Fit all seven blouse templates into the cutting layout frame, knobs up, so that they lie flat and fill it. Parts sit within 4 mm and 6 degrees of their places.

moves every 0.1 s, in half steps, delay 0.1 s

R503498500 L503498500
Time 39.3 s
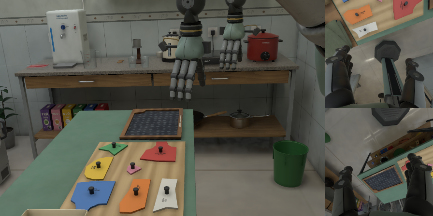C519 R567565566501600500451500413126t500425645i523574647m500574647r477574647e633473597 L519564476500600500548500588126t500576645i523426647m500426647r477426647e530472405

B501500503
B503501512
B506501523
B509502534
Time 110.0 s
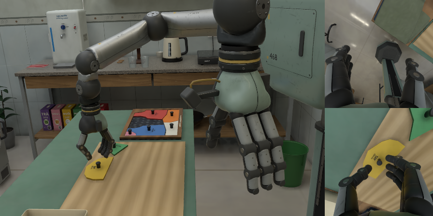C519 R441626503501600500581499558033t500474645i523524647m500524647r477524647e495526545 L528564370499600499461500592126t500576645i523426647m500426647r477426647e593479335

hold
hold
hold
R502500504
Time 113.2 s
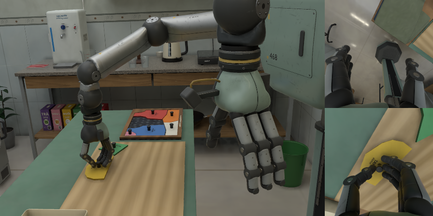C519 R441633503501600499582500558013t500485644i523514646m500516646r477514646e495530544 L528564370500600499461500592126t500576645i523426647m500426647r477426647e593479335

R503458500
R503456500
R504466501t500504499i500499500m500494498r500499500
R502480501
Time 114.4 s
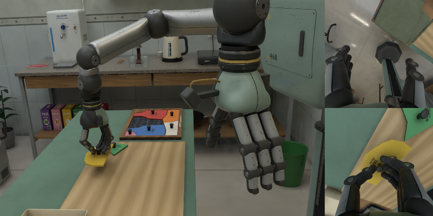C519 R442622505501600499584500555012t500486645i523512646m500515647r477511646e496525548 L528564370500600499461500592126t500576645i523426647m500426647r477426647e593479335

R525486586499554502500
R529494595497566500500
R528498592498572499500
R525498586500574500500
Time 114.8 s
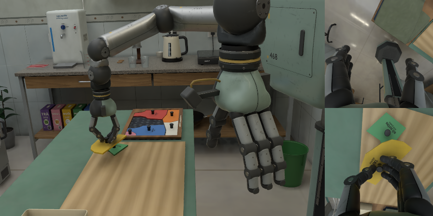C519 R447620525500600498599500514012t500486645i523512646m500515647r477511646e503522563 L529564370499600499461500592126t500576645i523426647m500426647r477426647e593479335

R524500578500572500500
R523498575500574500500
R524498571500574500500
R523498572500574500500
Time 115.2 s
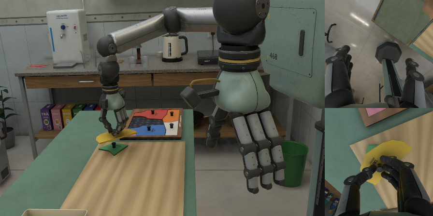C519 R452620544500600499588500452012t500486645i523512646m500515647r477511646e514525579 L528564370500600499461500592126t500576645i523426647m500426647r477426647e593479335

R521498571500572500500
R521498568500574500500e531498531 Le497500500
R521498568500574500500
R521498568502574501500
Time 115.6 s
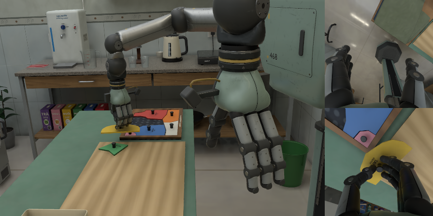C519 R455620558499600499554500416012t500486645i523512646m500515647r477511646e519525585 L528564370499600499461500592126t500576645i523426647m500426647r477426647e593479335

R521498568502572501500
R521498571499574502500
R521498571499574502500
R522498574500574500500
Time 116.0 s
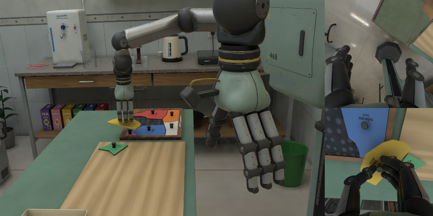C519 R459620574499600500501500400012t500486645i523512646m500515647r477511646e527526591 L528564370500600499461500592126t500576645i523426647m500426647r477426647e592479335

R524498578500572500500
R526498582500572500500
R527502591502572501500
R527510593503570500500
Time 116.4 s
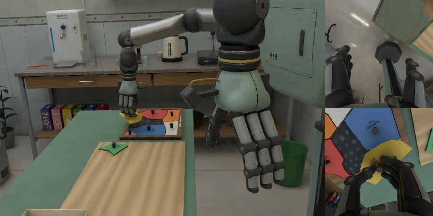C519 R464621595499600501442500419012t500486645i523512646m500515647r477511646e535527596 L528564370500600499461500592126t500576645i523426647m500426647r477426647e592479335

R525524579500558500500
R518538559500544500500
R510538533502524501500
R503528510502508501500
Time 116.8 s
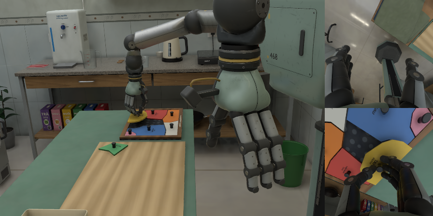C519 R467627608500600501418501442012t500486645i523512646m500515647r477511646e536528597 L528564370499600499461500592126t500576645i523426647m500426647r477426647e592479335

R503512500
hold
hold
hold
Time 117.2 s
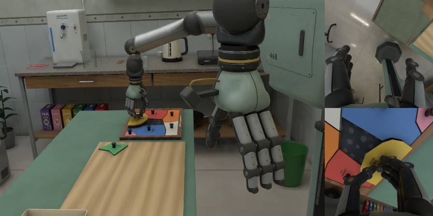C519 R468630608500600501418501443012t500486645i523512646m500515647r477511646e535530596 L528564370500600499461500592126t500576645i523426647m500426647r477426647e592479335

hold
hold
hold
R501496496
hold
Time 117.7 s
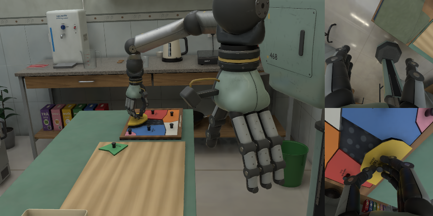C519 R468630608500600501418501443012t500486645i523512646m500515647r477511646e535530596 L528564370500600499461500592126t500576645i523426647m500426647r477426647e592479335

hold
hold
R506500499
R508502499
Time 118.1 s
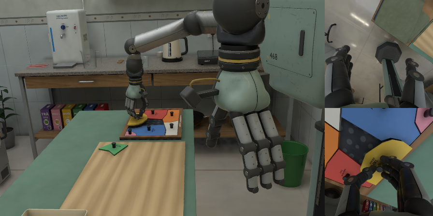C519 R467630608500600501418501443012t500486645i523512646m500515647r477511646e535530596 L528564370500600499461500592126t500576645i523426647m500426647r477426647e592479335

R507504498
R504506498
R503508500
R503508500
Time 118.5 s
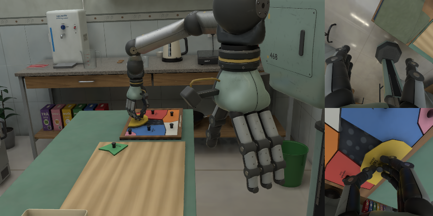C519 R468632608500600501418501443012t500486645i523512646m500515647r477511646e535530596 L528564370500600499461500592126t500576645i523426647m500426647r477426647e592479335

R501506498
R498504499i500499500m500493498r500499500
hold
R501500498
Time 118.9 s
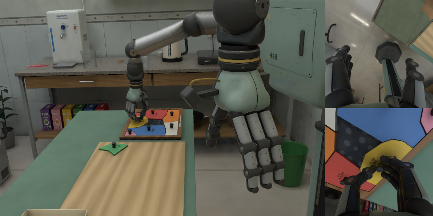C519 R468634608500600501418501443012t500486645i523511646m500515647r477511646e534531596 L528564370500600499461500592126t500576645i523426647m500426647r477426647e592479335

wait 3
Rt500502499m500496499
Rt500501500m500499500
Rt500499500i500501500m500501500r500501500
Rt500499500
Rt500498500i500502500m500501500r500502500
Ri500502500m500501500r500502500
Rt500495500i500506500m500505499r500506500
Rt500494500i500508500m500506499r500508500
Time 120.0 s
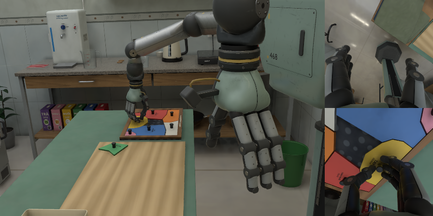C519 R468634608500600501418501443015t500484645i523512646m500517648r477512646e534531596 L528564370500600499461500592126t500576645i523426647m500426647r477426647e592479335

Ri500507501m500504500r500508501
Ri500505501m500502500
Rt500498500
hold
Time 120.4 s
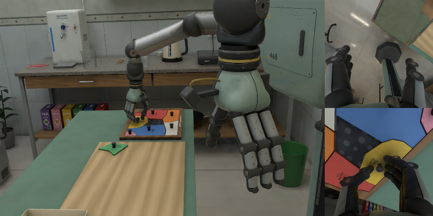C519 R468634608500600501418501443026t500478645i523520647m500522647r477520647e534531596 L528564370500600499461500592126t500576645i523426647m500426647r477426647e592479335

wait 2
R503484500t500497500i500503500m500502500r500503500
R501468496t500496500i500504500m500503500r500504500
R497450480500502500500t500497500e502480504
R493442460
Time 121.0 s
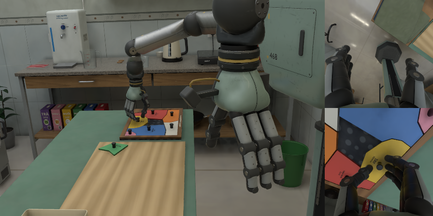C519 R468630608500600502417501444031t500475645i523523647m500523647r477523647e535528597 L528564370500600499461501592126t500576645i523426647m500426647r477426647e592479335

R480452427500504500500
R472470398498508499500
R466486382498508499500
R464496378498508499500
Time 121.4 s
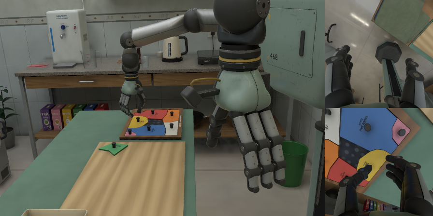C519 R463621590500600501415501447032t500474645i523524647m500524647r477525647e531527594 L529564370500600499461500592126t500576645i523426647m500426647r477426647e592479335

R467498377497510500500
R468498380499510502500e444500458
R468498383499508502500e437488450
R467500385497508500500e433484442
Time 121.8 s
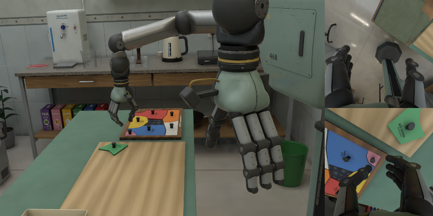C519 R456621567501600501412501452032t500474645i523524647m500525647r477525647e523528588 L528564370500600499461501592126t500576645i523426647m500426647r477426647e592479335

R472508401498506499500e442492441
R478518420500504500500
R489524452
R497522480
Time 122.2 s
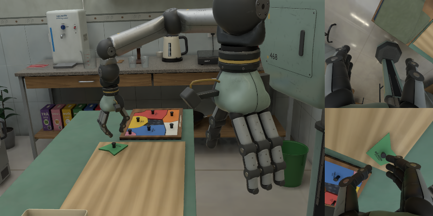C519 R450624544501600500410501457032t500474645i523524647m500525647r477525647e511526576 L528564370500600499461500592126t500576645i523426647m500426647r477426647e592479335

R501514496499500502500
hold
hold
hold
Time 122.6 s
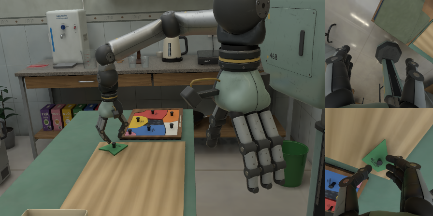C519 R449628542501600500410501457032t500474645i523524647m500525647r477525647e510528574 L529564370499600499461500592126t500576645i523426647m500426647r477426647e593479335

hold
hold
R503498502
hold
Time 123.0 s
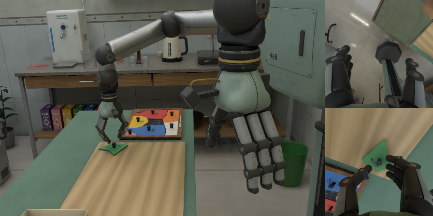C519 R449627542501600500410501457032t500474645i523525647m500525647r477525647e510528574 L528564370500600499461500592126t500576645i523426647m500426647r477426647e593479335

hold
hold
R503504500
R503512500
R501520498
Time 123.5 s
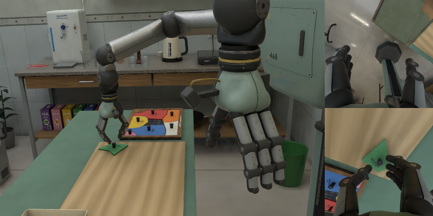C519 R450629542501600500410501457032t500474645i523524647m500525647r477525647e510528574 L528564370499600499461500592126t500576645i523426647m500426647r477426647e593479335

R501526498
R503524500
R503514500
R503504500
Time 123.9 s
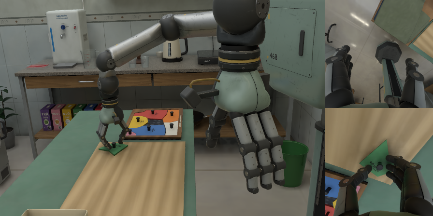C519 R449634542501600500410501457032t500474645i523525647m500525647r477525647e509530573 L528564370500600499461500592126t500576645i523426647m500426647r477426647e593479335

R503500500
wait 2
Rt500504500i500496500m500496500r500496500
Rt500508500i500493500m500492500r500493500
Rt500511500i500490500m500489500r500490500
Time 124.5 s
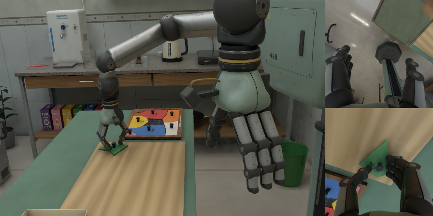C519 R450634542501600500410501457027t500477645i523522647m500522647r477522647e509531573 L528564370500600499461500592126t500576645i523426647m500426647r477426647e593479335

Rt500502500i500499500m500499500r500499500
Rt500505498i500497499m500497499r500497499
Rt500506498i500496499m500496499r500496499
hold
Rt500498501i500498500m500500501r500498500
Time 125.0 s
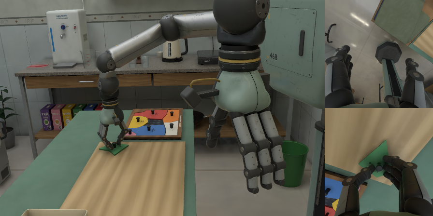C519 R450634542501600500410501457015t500483644i523517646m500516646r477517646e509531573 L528564370500600499461500592126t500576645i523426647m500426647r477426647e593479335

Rt500497501i500497501m500501500r500497501
Rt500501500i500501500m500497499r500501500
Rt500505498i500499499m500496498r500499499
Rt500506498i500499499m500495499r500499499
R503494500m500496499
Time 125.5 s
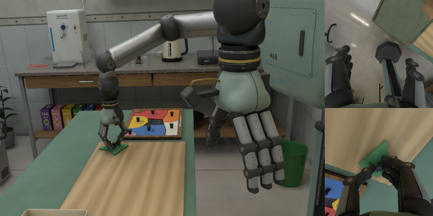C519 R450634542501600500410501457013t500485644i523513646m500515647r477513646e509531573 L528564370500600499461500592126t500576645i523426647m500426647r477426647e593479335

R503484500
R502472501t500503499
R503458500
R501456498m500495498
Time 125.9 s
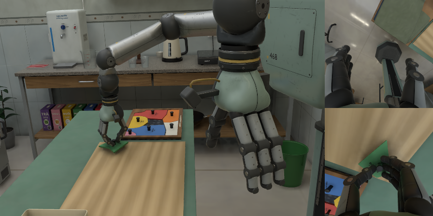C519 R450630542501600500410501457013t500485644i523513646m500516647r477513646e509530573 L528564370500600499461500592126t500576645i523426647m500426647r477426647e593479335

R503466500
R501480498
hold
hold
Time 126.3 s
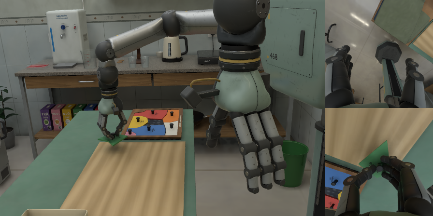C519 R449624542501600500410500457012t500485644i523513646m500516647r477513646e510527575 L528564370499600499461500592126t500576645i523426647m500426647r477426647e593479335

R503498500
hold
R505492504
R510482510500502500500
R519476527498508499500
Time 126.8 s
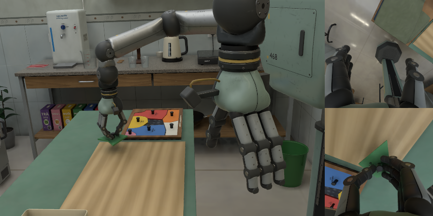C519 R450624542501600500410501457012t500485644i523513646m500516647r477513646e511526576 L528564370500600499461500592126t500576645i523426647m500426647r477426647e593479335

R536476552498518499500
R551484576499528502500e554488558
R562492594499540502500
R567496601498550499500
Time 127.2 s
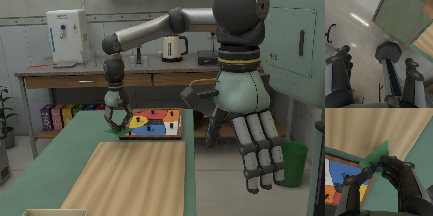C519 R456620553501600499405500469012t500485644i523513646m500516647r477513646e519525584 L528564370500600499461500592126t500576645i523426647m500426647r477426647e593478335

R569498605498556499500
R569500605500558500500
R569500605500558500500
R569502605500556500500
